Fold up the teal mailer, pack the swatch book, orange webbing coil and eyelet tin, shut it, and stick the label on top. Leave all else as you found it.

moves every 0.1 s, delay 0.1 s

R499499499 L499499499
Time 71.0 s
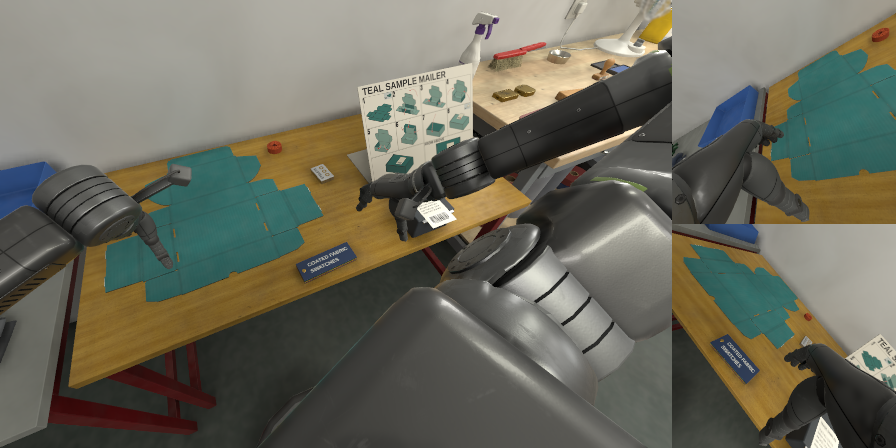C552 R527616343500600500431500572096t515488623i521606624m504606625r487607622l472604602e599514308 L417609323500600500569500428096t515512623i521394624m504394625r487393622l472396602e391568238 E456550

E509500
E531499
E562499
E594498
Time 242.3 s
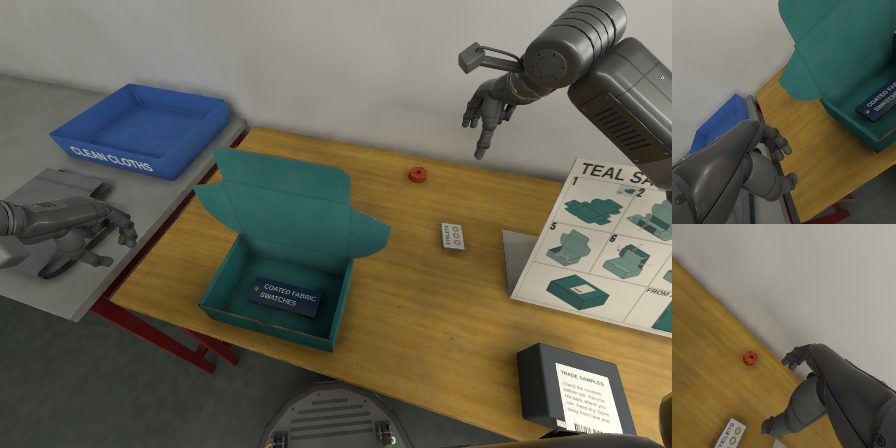C553 R569584367501600500512500599084t515497624i523596625m506596625r490541566l479540560e617564289 L408602312500600500464500407026t515474624i524433625m506433625r490460566l478461560e363548221 E495549

R493530533500495500500
R493530534500495500500
R494529534501495500500
R494528533501495500500
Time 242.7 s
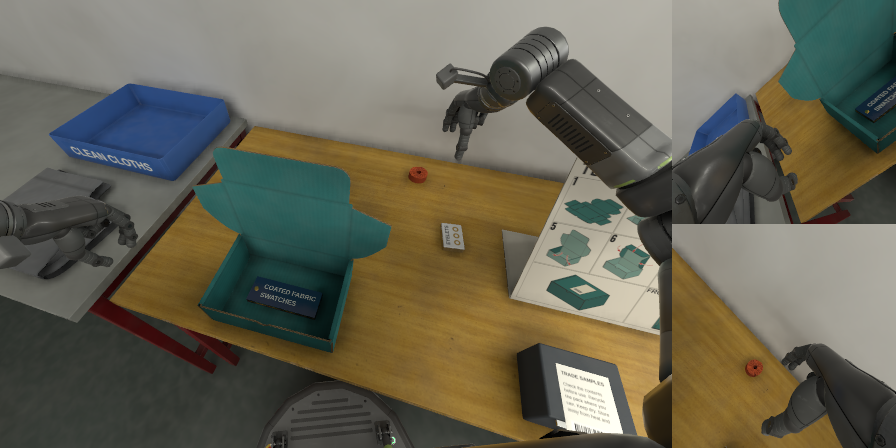C553 R567596381500600499504501600084t515497624i523596625m506596625r490541566l479540560e610569295 L408602312500600500464500407026t515474624i524433625m506433625r490460566l478461560e363548220 E495549

R493529533501496500500
R493529533501496500500
R494529533501495500500
R494529531501495500500
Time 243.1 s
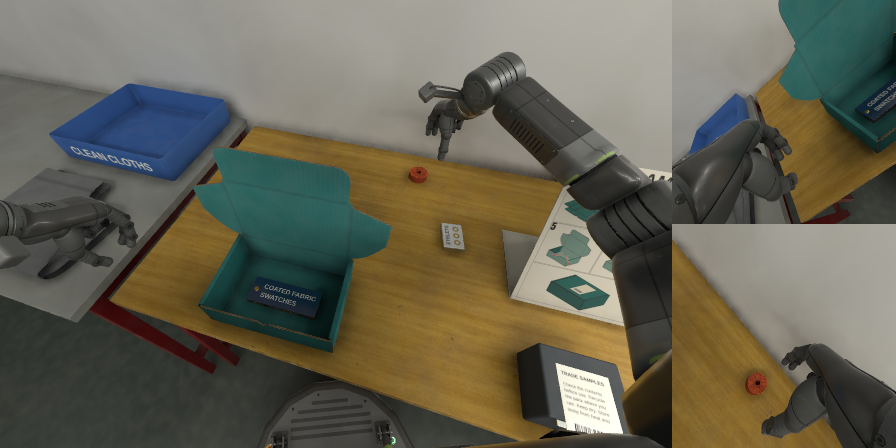C553 R564609396500600500497500600084t515497624i523596625m506596625r490541566l479540560e599573302 L408602312500600500464500407026t515474624i524433625m506433625r490460566l478461560e364548220 E495549

R496528519
R499528506e493508502
R501528500
R501526499
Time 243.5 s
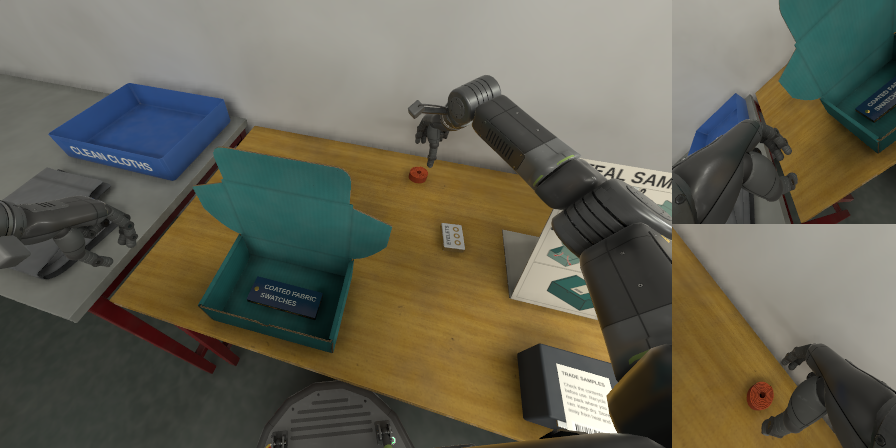C553 R563621401501600500495500600084t515497624i523596625m506596625r490541566l479540560e594576304 L408602312500600500464500407026t515474624i524433625m506433625r490460566l478461560e364548220 E495549

R501516499
R501505499
hold
hold
hold
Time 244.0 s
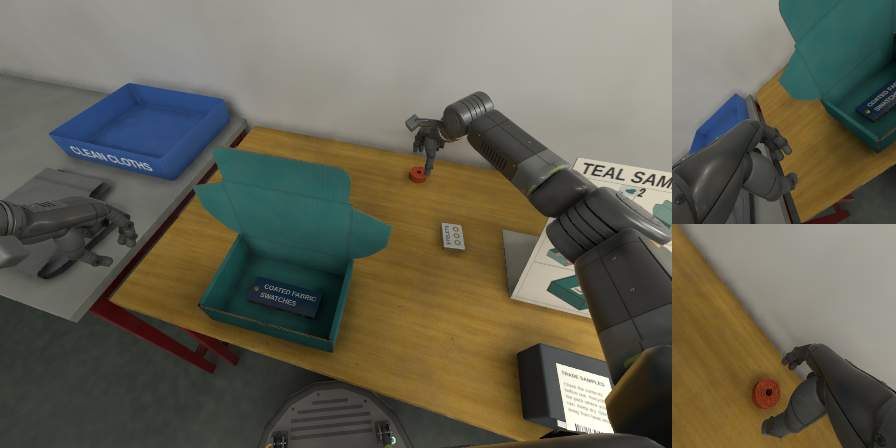C553 R563626401500600500495500600084t515497624i523596625m506596625r490541566l479540560e593578303 L408602312500600500464500407026t515474624i524433625m506433625r490460566l478461560e364548220 E495549

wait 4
R500510500t500501500i500499500m500499500
R500522502t500507501i500496501m500496500l500500499
R500527502t500502500i500497500m500498500l500499500
R500523502t500505500i500497500m500498500
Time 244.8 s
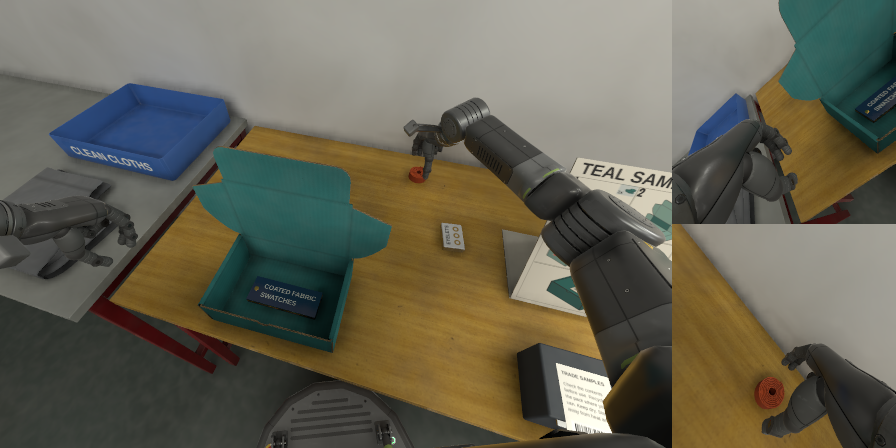C553 R563632402500600500495500600078t515500625i523594626m506594625r490541566l479539559e591581304 L408602312500600500464500407026t515474624i524433625m506433625r490460566l478461560e364548220 E495549

R500519501t500512500i500494500m500494500r500500498l500500498
R501516499t500499500i501501500m500499500r499500500l500501500
R501509499m500502500l500500501
Ri500503500m500503500r500500501
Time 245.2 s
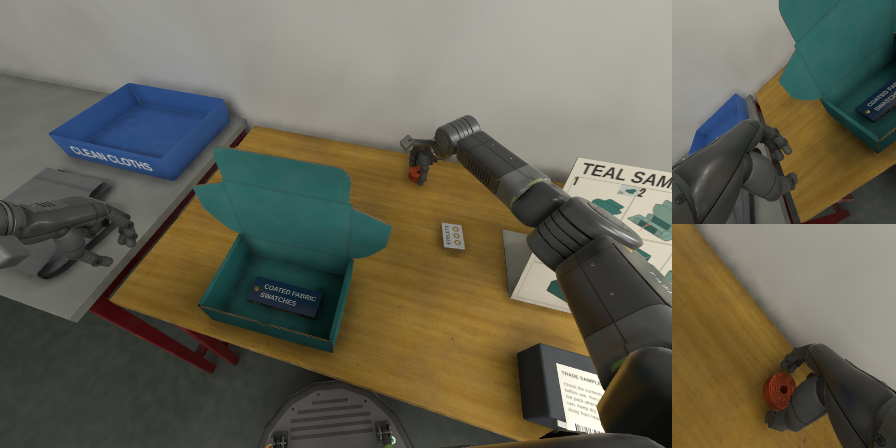C553 R563640402500600500495500600071t515505625i524591626m506591625r490541565l479539559e588584304 L408602312500600500464500407026t515474624i524433625m506433625r490460566l478461560e364548220 E495549

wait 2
Rt500500499i500498500m500497501
Rt500503500i500496500m500495501
Rt500504500i500496500m500495500
Rt500505500i500496500m500495500
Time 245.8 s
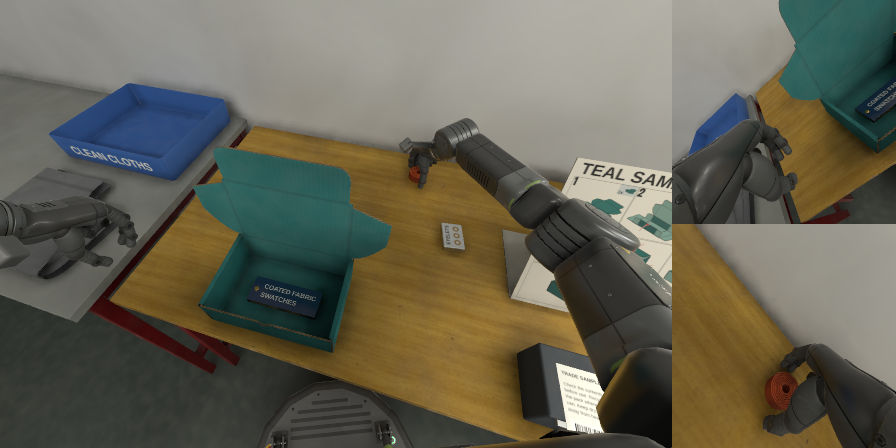C553 R563640402500600501495499600071t515503625i523589626m506589625r490541566l479539560e588584304 L408602312500600500464500407026t515474624i524433625m506433625r490460566l478461560e364548220 E495549

Ri500496500m500495500
Rt500504500i500496500m500495500
Rt500504500i500496500m500495500
Rt500505500i500496500m500495500
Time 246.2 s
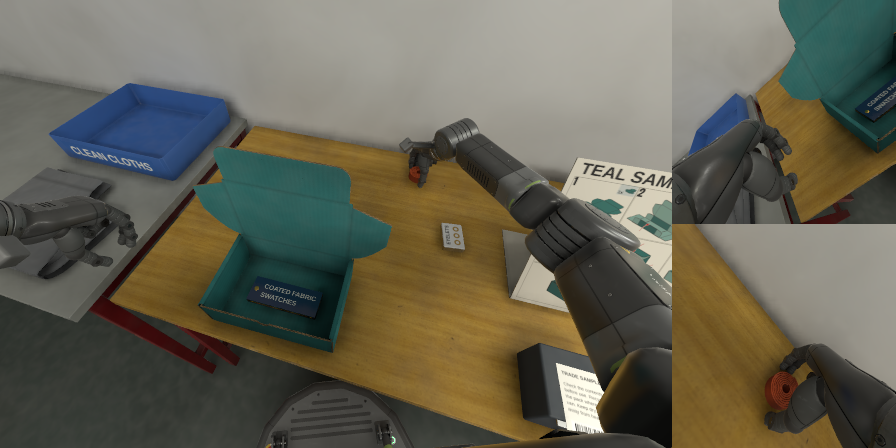C553 R563640402500600501495499600063t515506624i523585626m506585625r490541566l479539560e588584304 L408602312500600500464500407026t515474624i524433625m506433625r490460566l478461560e364548220 E495549

Ri500496500m500495500
Rt500505500i500495500m500495500
Rt500505500i500495500m500495500
Ri500495500m500495500
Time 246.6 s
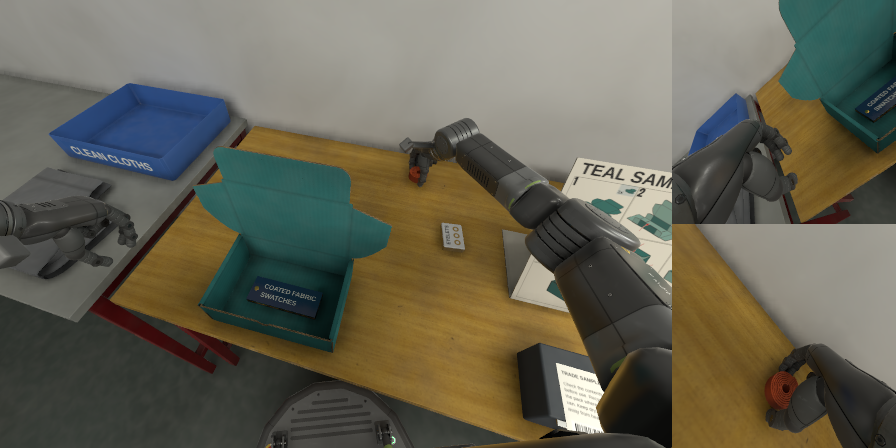C553 R563640402500600501495499600054t515511624i524580626m506579625r490541566l479539560e588584304 L408602312500600500464500407026t515474624i524433625m506433625r490460566l478461560e364548220 E495549

Rt500505500i500495500m500495500
Rt500499500i500495500m500499500
Rt500499500i500494500
Rt500501500i500499500m500499500
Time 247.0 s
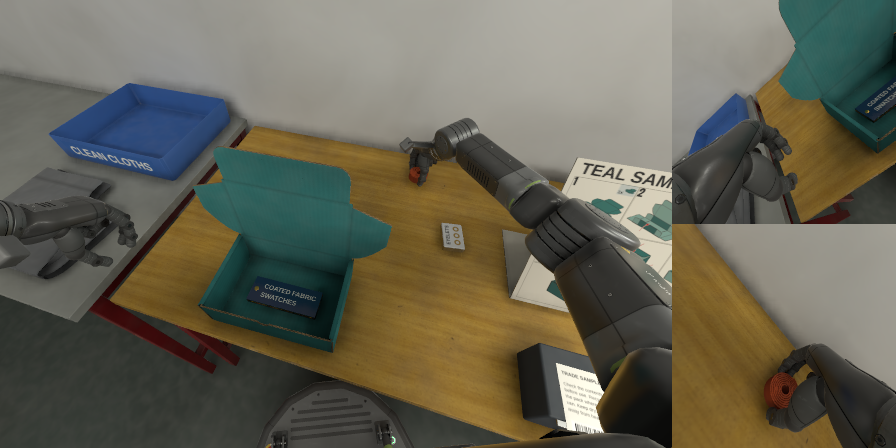C553 R563640402500600501495499600051t515510624i524575626m506577626r490541566l479539560e588584304 L408602312500600500464500407026t515474624i524433625m506433625r490460566l478461560e364548220 E495549

Rt501511499i500496499m500495499r500500499l500500499
Rt501520498i499493499m500491498r500500497l501500497
Rt501524496i499489498m500489497
Rr500500497l501501497
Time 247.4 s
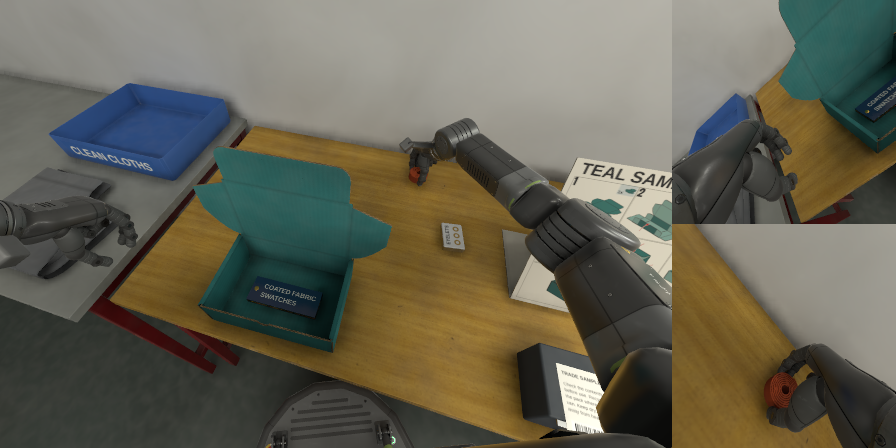C553 R563640402500600501495499600047t515514624i524575626m506576625r490540563l479539557e588584304 L408602312500600500464500407026t515474624i524433625m506433625r490460566l478461560e364548220 E495549

Rt501523496i499488498m500488497r500500497l501500497
Rr500500497l500500498
Rr500500497l500500498
R500499499
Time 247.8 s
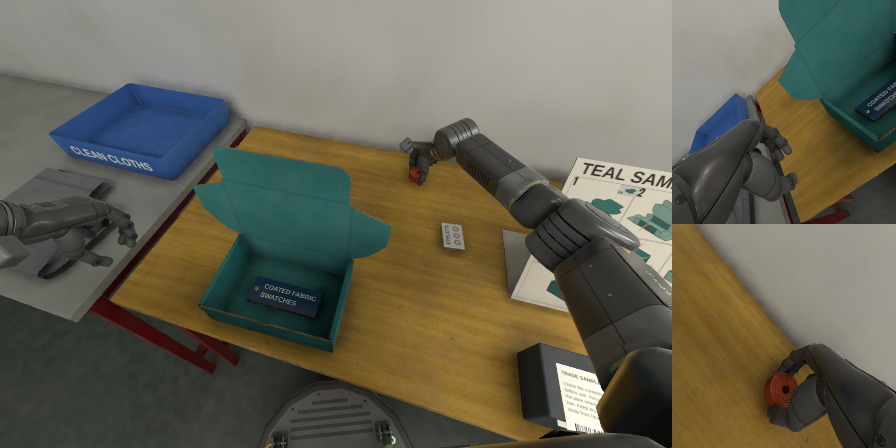C553 R563640402500600501495499600047t515514624i524575625m507576625r490540560l479539554e588584304 L408602312500600500464500407026t515474624i524433625m506433625r490460566l478461560e364548220 E495549

R500494499r500501497l500501498
R500486500
R500475500
R500467499t502523496r499501499l500501499
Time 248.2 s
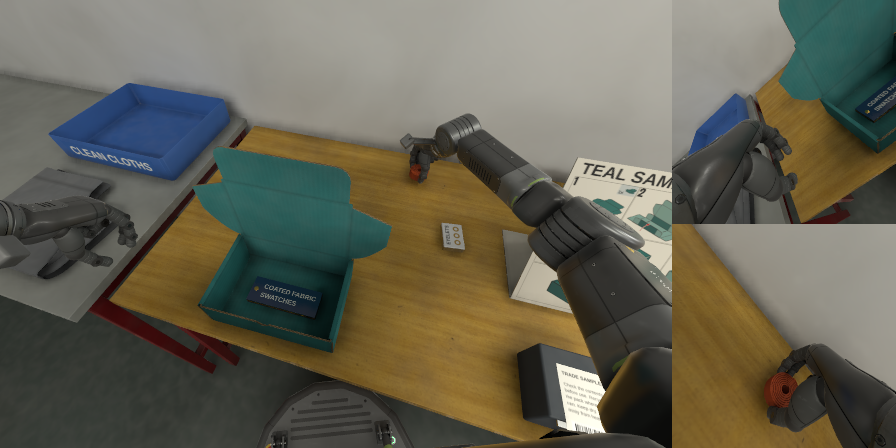C553 R562635402500600500495500600047t515514624i524575626m507576625r491541557l479540552e590582304 L408602312500600500464500407026t515474624i524433625m506433625r490460566l478461560e364548220 E495549

R501462500
R499462497e508482502
R488464486499497501500r500501499l500501499
R478465473500495501500
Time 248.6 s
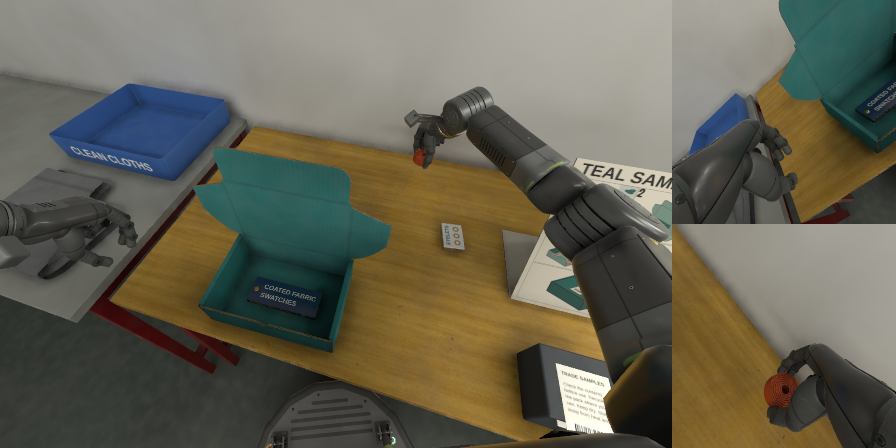C553 R559619399500600500492500600047t515514624i524575626m507576625r490542556l478542551e594576304 L408603312500600500464500407026t515474624i524433625m506433625r490460566l478461560e364548220 E495549

R473467466500495500500
R473467465500495500500
R473467466499495500500
R473468467499495500500
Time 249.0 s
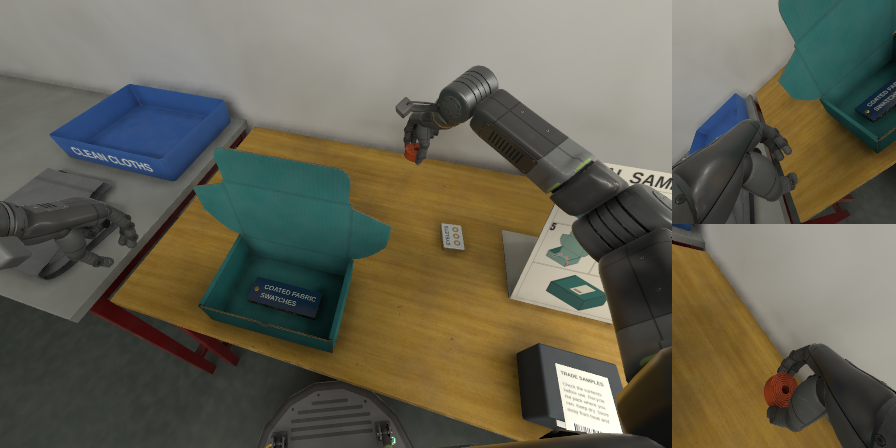C553 R547605384500600500485500599047t515514624i524575626m507576625r490543556l478542551e600574301 L408602312500600500464500407026t515474624i524433625m506433625r490460566l479461560e364548220 E495549

R472467467499494500500
R472467466499494501500
R472468466499495501500e500487504
R473467466500495500500
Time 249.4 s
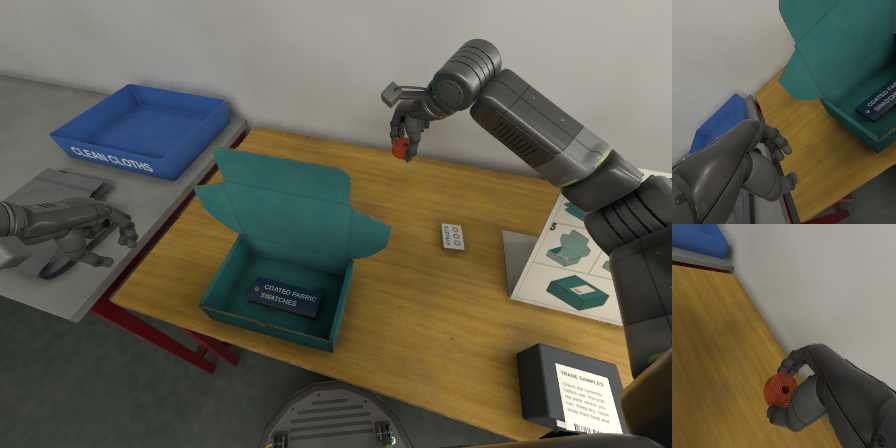C553 R536593372500600500478500598047t515514624i524575626m507576625r490543556l478542551e601569302 L408602312500600500464500407026t515474624i524433625m506433625r490460566l478461560e364548220 E495549

R472467466500494500500
R472466467499494500500
R473467467499495500500
R473467467500495501500
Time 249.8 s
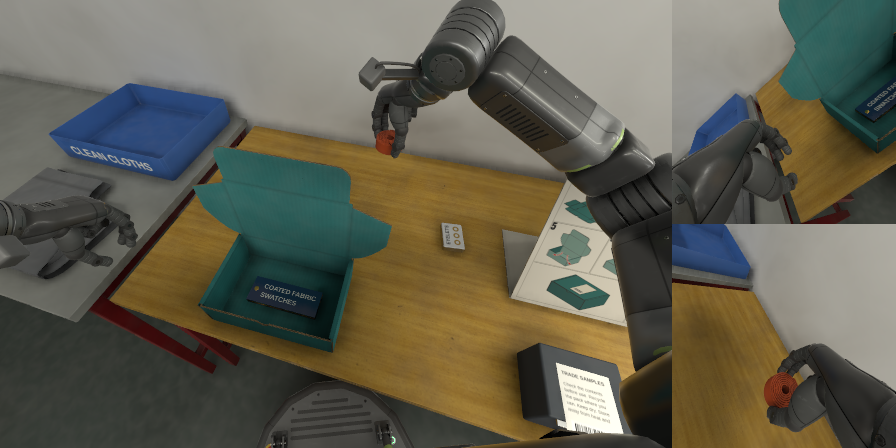C553 R522577356500600501470500595047t515514624i524575626m507576625r490543556l478542551e597563305 L408602312500600500464500407026t515474624i524433625m506433625r490460566l478461560e364548220 E495549

R472467466500494501500
R473468466499495500500
R473468467499495500500
R473468467500495500500e480471509
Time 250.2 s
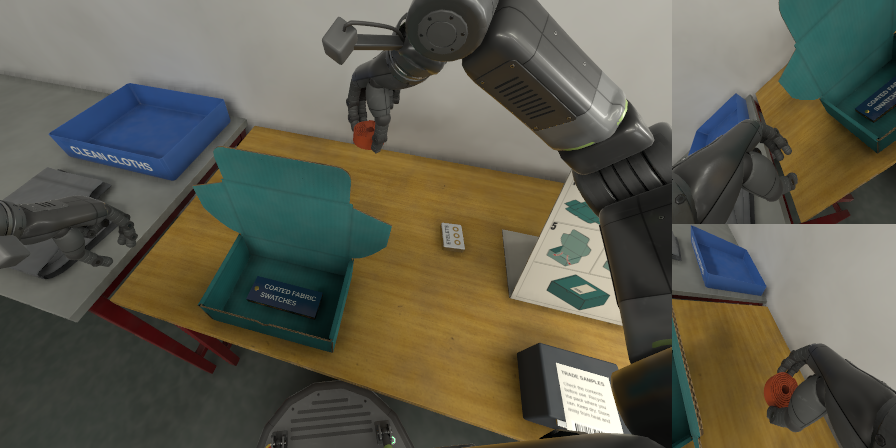C553 R512565343500600500463500593047t515514624i524575626m507576625r490543556l478542551e589556310 L408602312500600500464500407026t515474624i524433625m506433625r490460566l478461560e364548220 E495549

R474467467500494500500e486457504
R474467466499494500500e486453501
R474467466499495500500e482456500
R474468467500495501500e479460498
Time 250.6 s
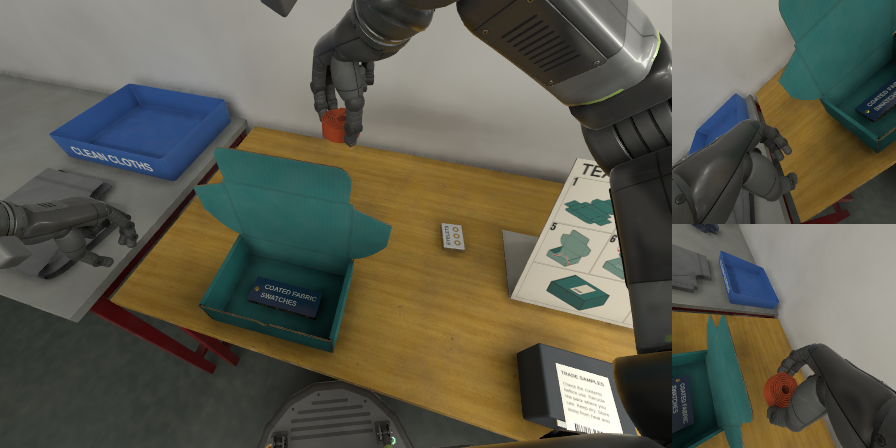C553 R500551329500600500455500590047t515514624i524575626m507576625r490543556l478542551e582537311 L408602312500600500464500407026t515474624i524433625m506433625r490460566l478461560e364548220 E495549

R473469467500495501500e479462496
R473473466500494500500e478463494
R476495467499493500500e481479497
R481517471500492501500e486501503
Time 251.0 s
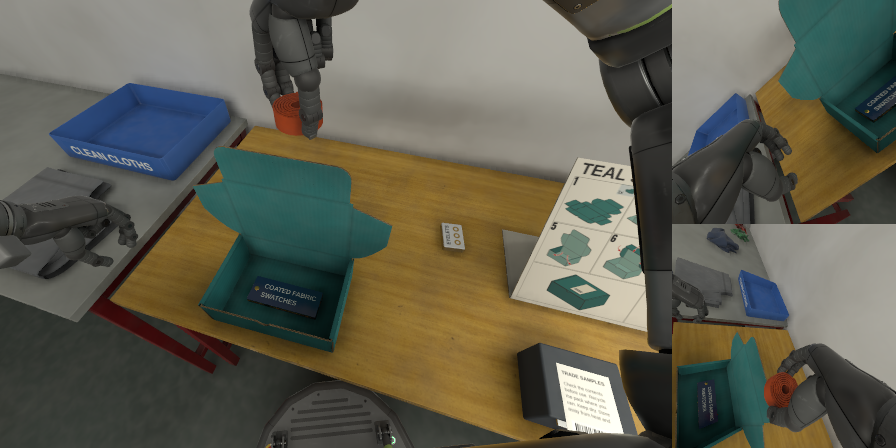C553 R487544313500600500447500584047t515514624i524575626m507576625r490543556l478542551e573523310 L408602312500600500464500407026t515474624i524433625m506433625r490460566l478461560e364548221 E495549

R490537480500492501500
R498548489499494500500
R502552494499495500500
R502553495500494500500
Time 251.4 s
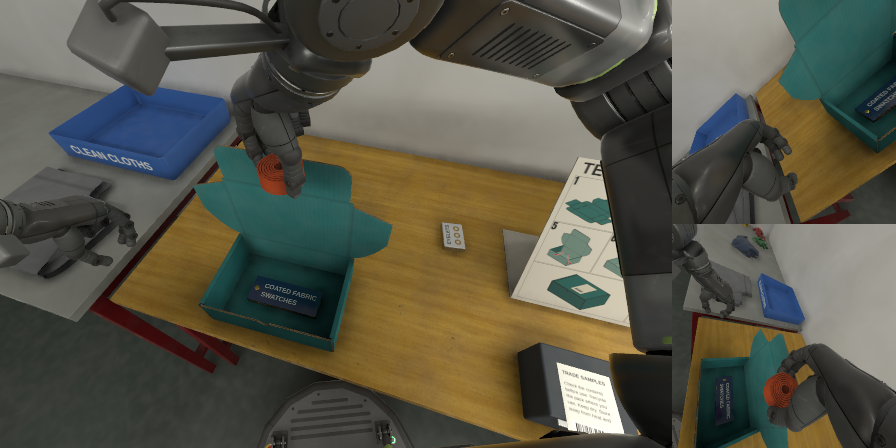C553 R485561308500600500440500580047t515514624i524575626m507576625r490543556l478542551e573534313 L409602312500600500464500407026t515474624i524433625m506433625r490460566l478461560e364548220 E495549

R501553494500494501500
R501552494500495501500t503523496
R502552494500495500500
R502552494500495500500
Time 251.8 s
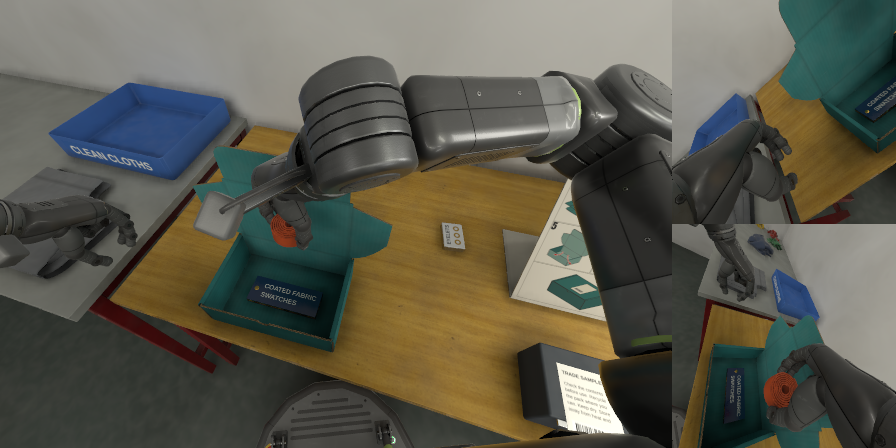C553 R485584306500600500433500575047t516514624i524575626m507576625r490543556l478542551e576549314 L408602312500600500464500407026t515474624i524433625m506433625r490460566l478461560e364548220 E495549

R502553494500495500500
R502552494500495500500
R501547496
R501542498
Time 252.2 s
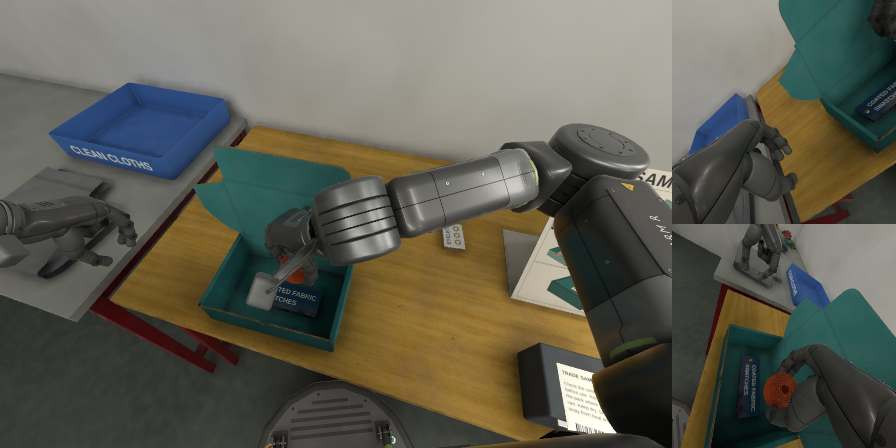C553 R485606304500600500429500570047t516513624i524575626m507576625r490543556l478542551e578564313 L408602312500600500464500407026t515474624i524433625m506433625r490460566l478461560e364548220 E495549

R501540500
R501539500
R501539500
R501538500
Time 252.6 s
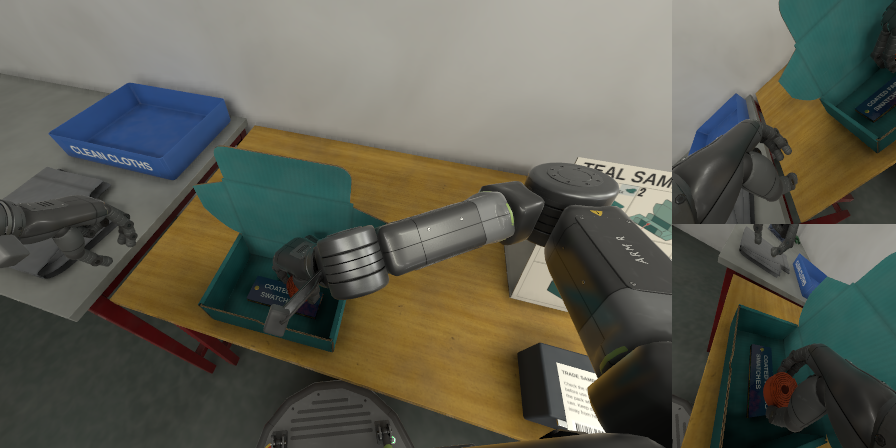C553 R485624304500600500429500570047t516513624i524575626m507576625r490543556l478542551e579576310 L408602312500600500464500407026t515474624i524433625m506433625r490460566l478461560e364548220 E495549

R501528500e502514494
R501518500t500523496
R501513500
R502513500
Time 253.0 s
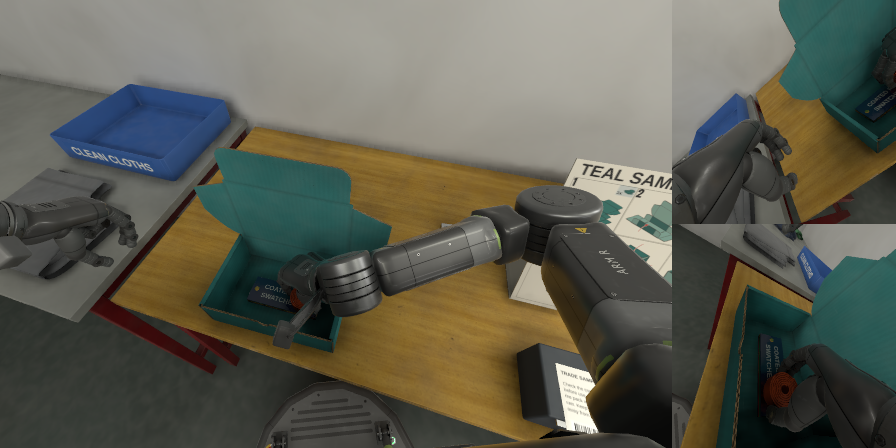C553 R485636304500600500429500570047t516514624i524575626m507576625r490543556l478542551e580582308 L408602312500600500464500407026t515474624i524433625m506433625r490460566l478461560e364548221 E495549

R501507500
R501501500
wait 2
Rt501518498i499491499m500491498
Rt500506500i500497500m500497500
Rt500499500i500501500m500501500
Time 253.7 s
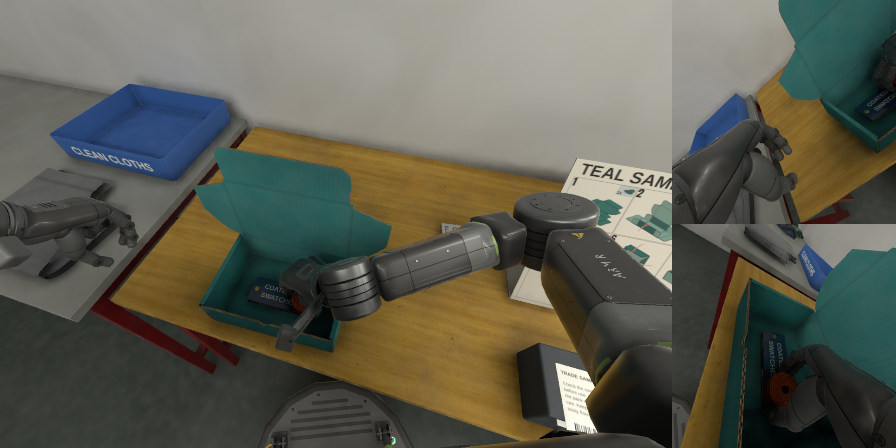C553 R485636304500600500429500570048t515512625i524575626m507576626r490543556l478542551e580583308 L408602312500600500464500407026t515474624i524433625m506433625r490460566l478461560e364548221 E495549

Rt500499500i500502500
Rt500499500i500502500m500502500
Rt500499500i500503500m500503500
Rt500496500i500508500m500507500r500499501l500499501
Rt500491500i499516500m500514500r500497503l500500503
Rt500487499i499522498m500520499r500498506l500499504
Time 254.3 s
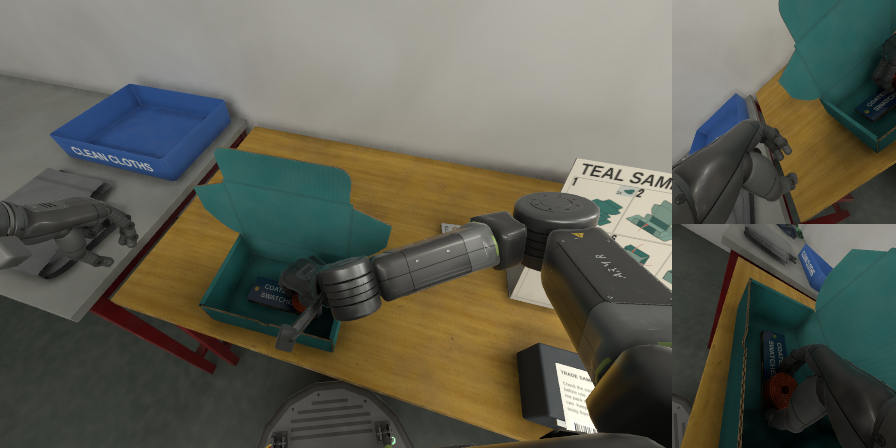C553 R485636304500600500429500570063t515506625i524584626m507584625r490541557l478541552e580583308 L408602312500600500464500407026t515474624i524433625m506433625r490460566l478461560e364548221 E495549

Rt500485499i499525496m499525498l501497504
Rt500486499i500512499m499525497r500500503l501498505
Rt500493499i500502501m500509499r500500502
Ri500497502m500497501r500500502
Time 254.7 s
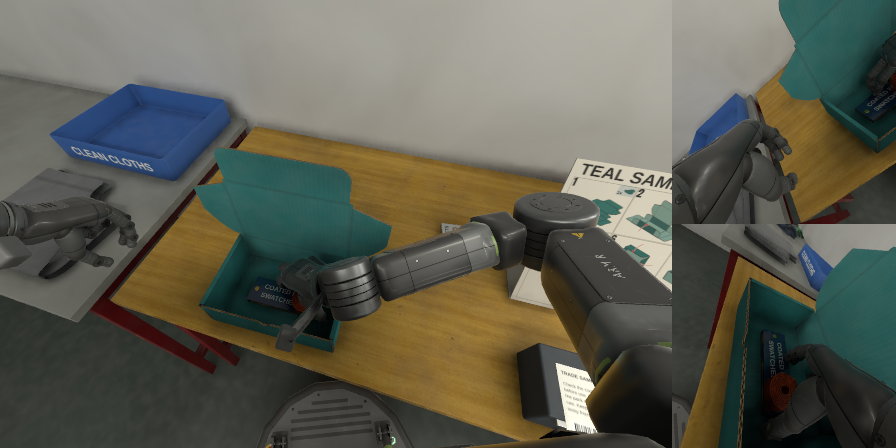C553 R485637304500600500429500570096t515490623i523605624m506612623r490540563l479539558e580583308 L408602312500600500464500407026t515474624i524433625m506433625r490460566l478461560e364548221 E495549

Ri500499501m500493502r500500502l500500502
Rm500495501r500500502
Rm500498501r500500502
hold
hold
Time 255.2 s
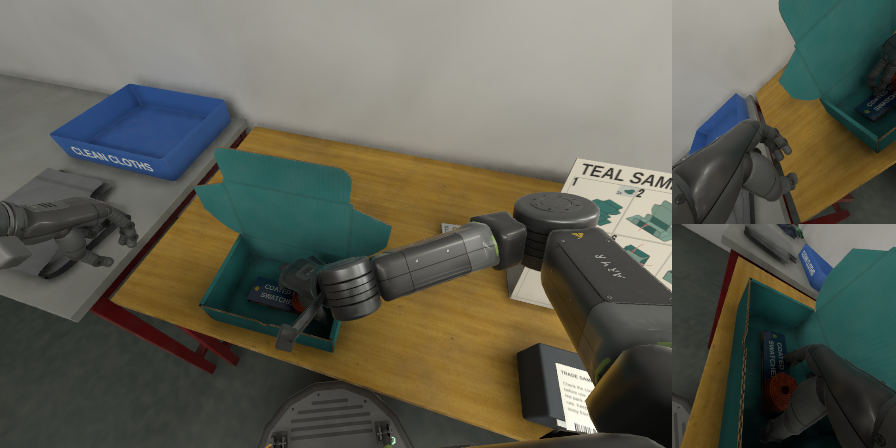C553 R485637304500600500429500570096t515490623i523604625m506605625r490540566l478539560e580583308 L408602312500600500464500407026t515474624i524433625m506433625r490460566l478461560e364548221 E495549

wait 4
R501498500
R501492500
R501483500
R500472500
R501464500e497477509
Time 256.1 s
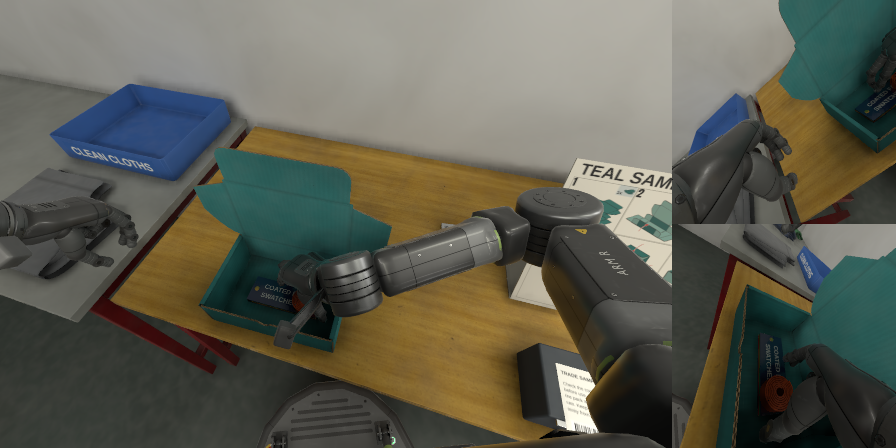C553 R485628304500600500429500570096t515490623i523604625m506605625r490540566l478539560e580580309 L408602312500600500464500407026t515474624i524433625m506433625r490460566l478461560e364548221 E495549

R501457500e496472510
R500455500e496472509
R500453499e495471508
R500452500e495470507
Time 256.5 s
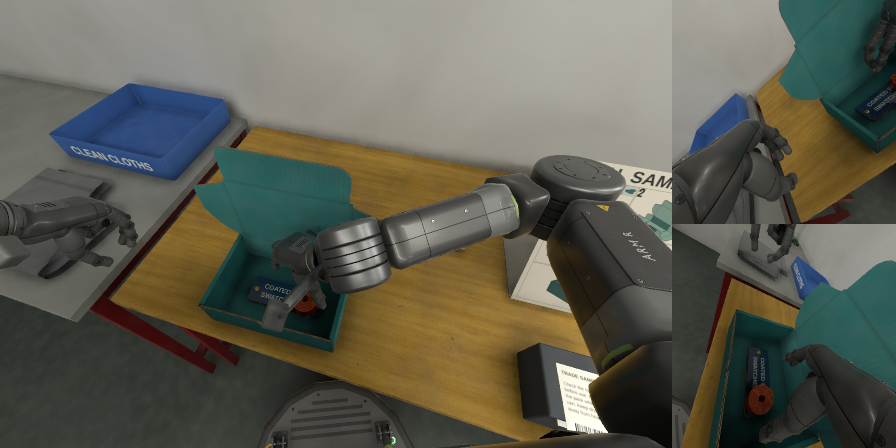C553 R485611304500600500429500570096t515490623i523604625m506605625r490540566l478539560e578567313 L408602312500600500464500407026t515474624i524433625m506433625r490460566l478461560e364548220 E495549

R498450502500503500500e492468507
R496447504500506500500
R494447505500507500500
R494446505500507500500
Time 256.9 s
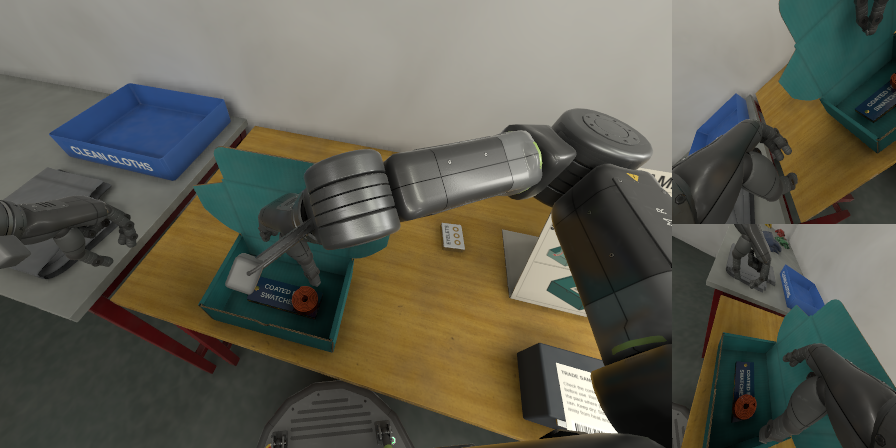C553 R483586306500600500435500576096t515490623i523604625m506605625r490540566l478539560e574553315 L408602312500600500464500407026t515474624i524433625m506433625r490460566l478461560e364548220 E495549

R495445506500508500500
R495446506500508500500
R494447505500507500500e483462496
R494446505500507500500e486460493
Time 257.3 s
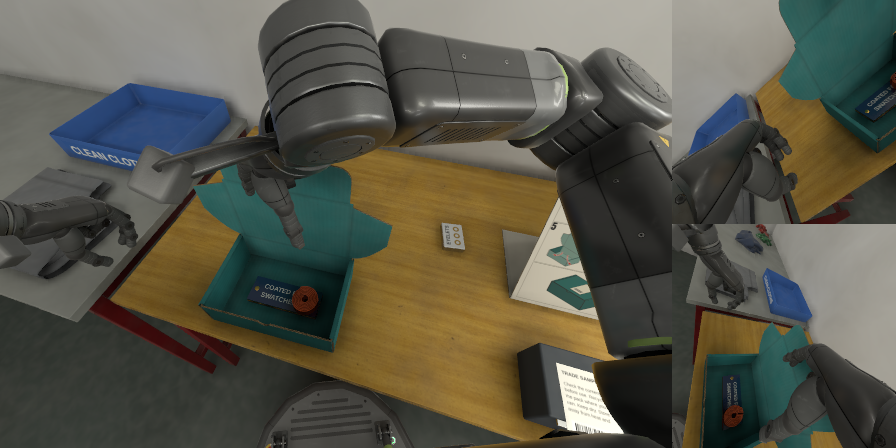C553 R480563308500600500444500583096t515490623i523604625m506605625r490540566l478539560e567538315 L409602312500600500464500407026t515474624i524433625m506433625r490460566l479461560e364548220 E495549

R495445505500508500500e489452488
R498449506500508500500e496449483
R511459511500510500500e509458482
R525475515501512501500e519479488
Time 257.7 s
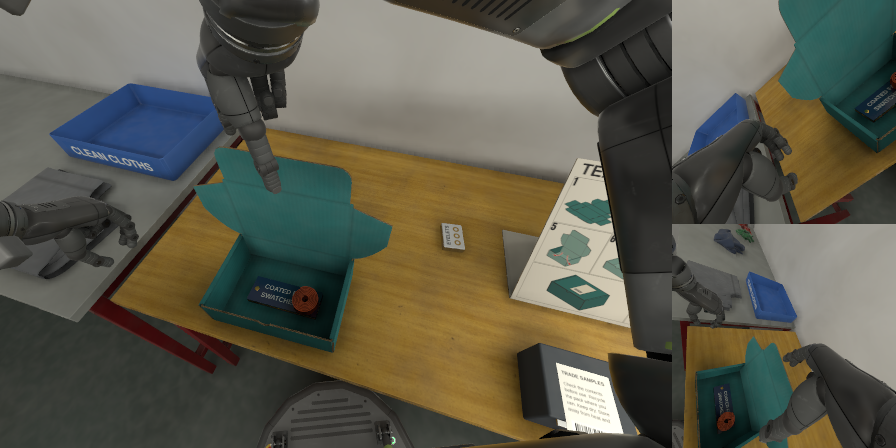C553 R481544311500600500454500589096t515490623i523604625m506605625r490540566l478539560e567518309 L409602312500600500464500407026t515474624i524433625m506433625r490460566l478461560e364548221 E495549

R536500518500512501500e528502496
R541522517500509500500e534515499
R542532516500508500500
R541533514500508500500
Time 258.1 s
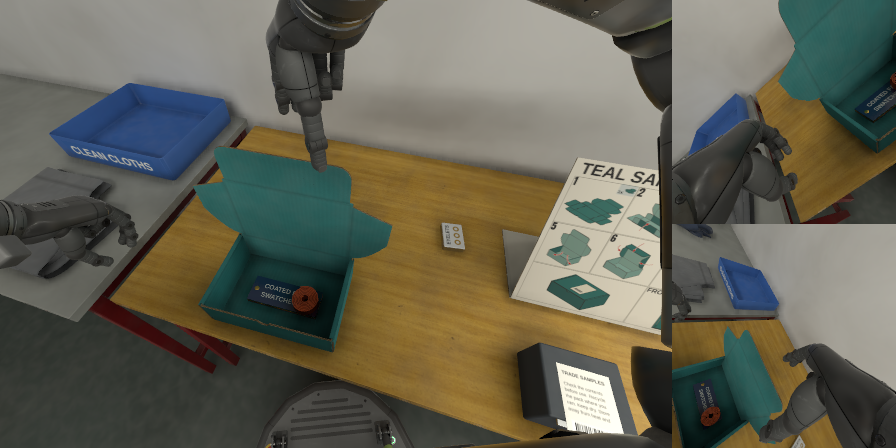C553 R499552319499600500469500595096t515490623i523604625m506605625r490540566l478539560e581522307 L409602312500600500464500407026t515474624i524433625m506433625r490460566l478461560e364548220 E495549

R541533514500508500500
R540533514500507499500
R541533514500507499500
R542533514500507500500
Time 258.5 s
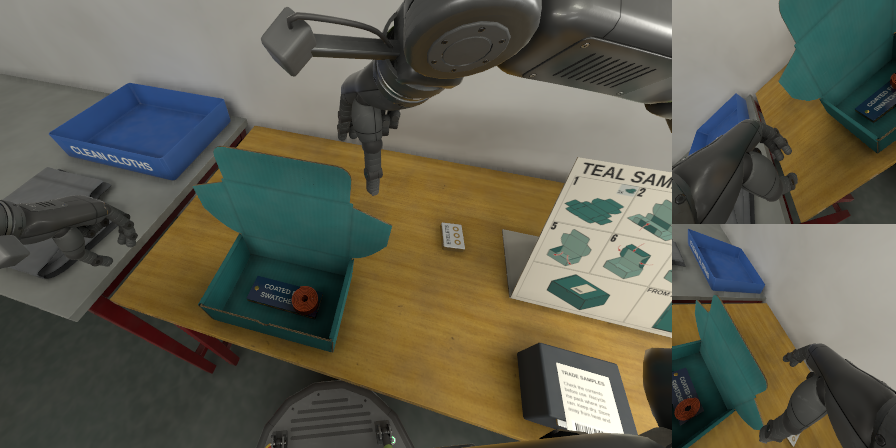C553 R514565324500600500479500598096t515490623i523604625m506605625r490540566l478539560e597534303 L408602312500600500464500407026t515474624i524433625m506433625r490460566l478461560e364548220 E495549

R541532514500508500500
R541532514500508500500e533520479
R541533514500507500500e533521476
R541533514500507499500e529526477
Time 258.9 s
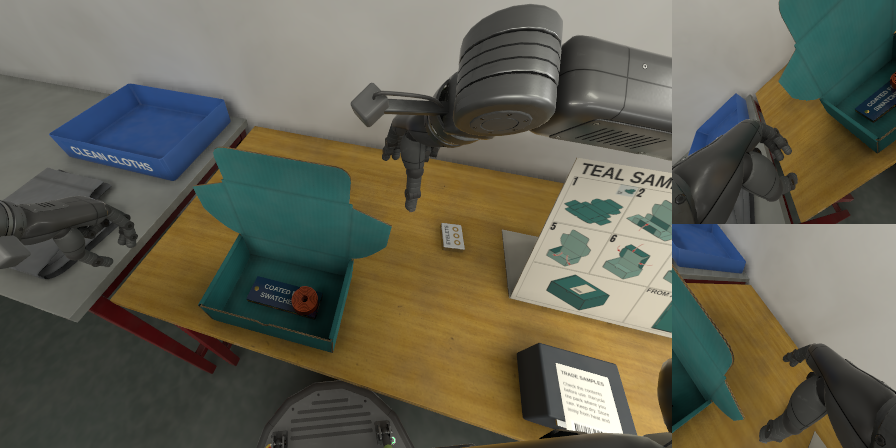C553 R531579330499600500490500599096t515490623i523604625m506605625r490540566l478539560e612544294 L408602312500600500464500407026t515474624i524433625m506433625r490460566l478461560e364548220 E495549

R541533514500508499500e526523476
R541532515501508500500
R541532515500508500500
R541533514500507500500
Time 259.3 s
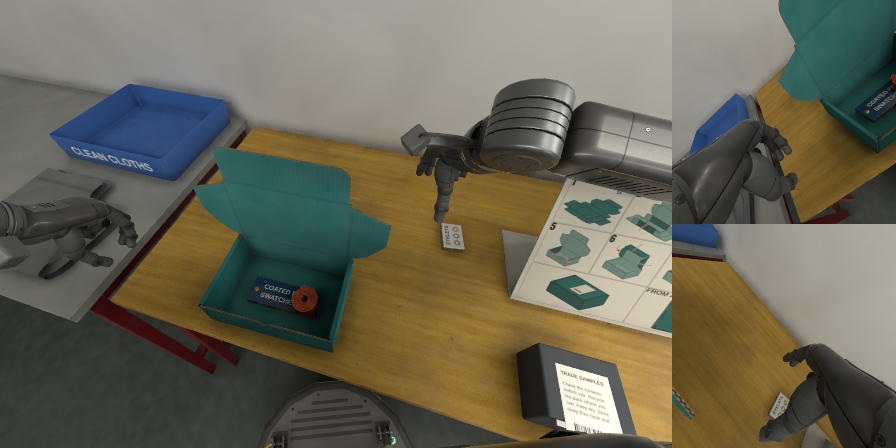C553 R549594337500600500502500600096t515490623i523604625m506605625r490540566l478539560e623553283 L408602312500600500464500407026t515474624i524433625m506433625r490460566l478461560e363548220 E495549

R541533514500507500500
R540532514500508500500
R540532515501508500500
R538532514501507500500
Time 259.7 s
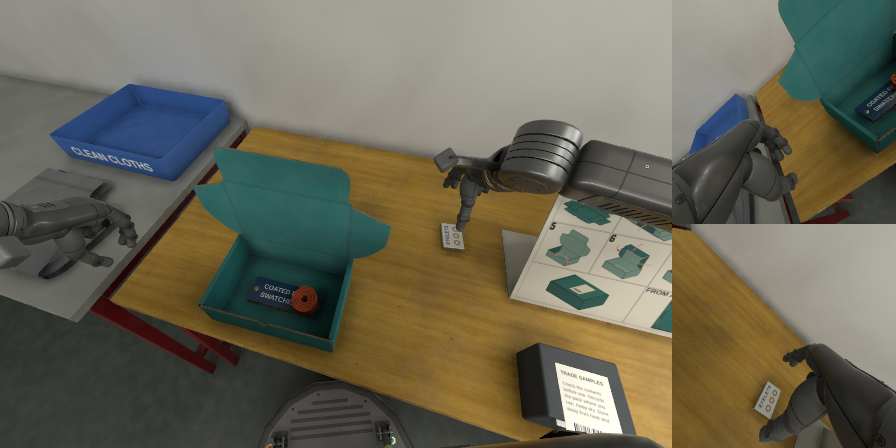C553 R566608343500600500513500599096t515490623i523604625m506605625r490540566l478539560e629558273 L408602312500600500464500407026t515474624i524433625m506433625r490460566l478461560e363548221 E495549

R524531508
R508529503
R500528501
R499527500e497506504
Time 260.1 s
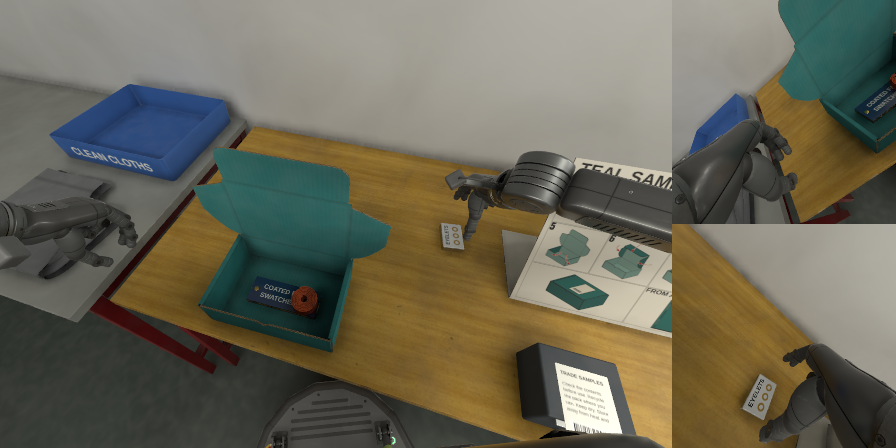C553 R572622345500600500516500599096t515490623i523604625m506605625r490540566l478539560e629561271 L408602312500600500464500407026t515474624i524433625m506433625r490460566l478461560e363548221 E495549

R500516500e498502503
hold
R500499499500501500500
hold
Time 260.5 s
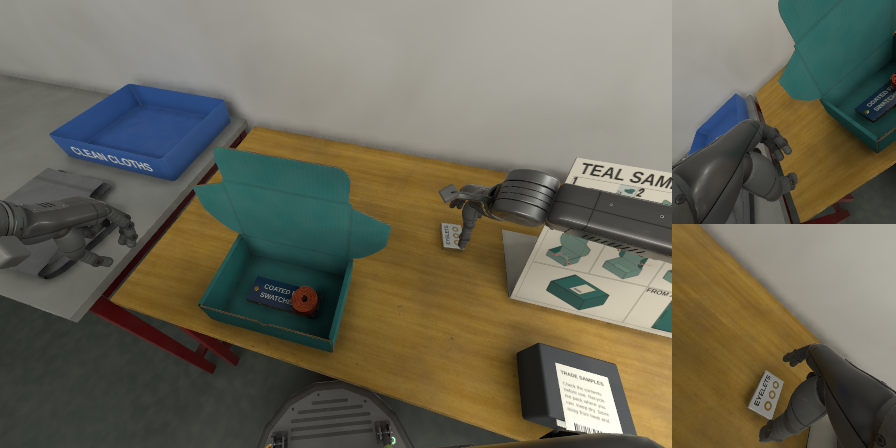C553 R573626345500600500517500599096t515490623i523604625m506605625r490540566l478539560e629562271 L408602312500600500464500407026t515474624i524433625m506433625r490460566l479461560e363548220 E495549

hold
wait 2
R500500501
hold
R500500501
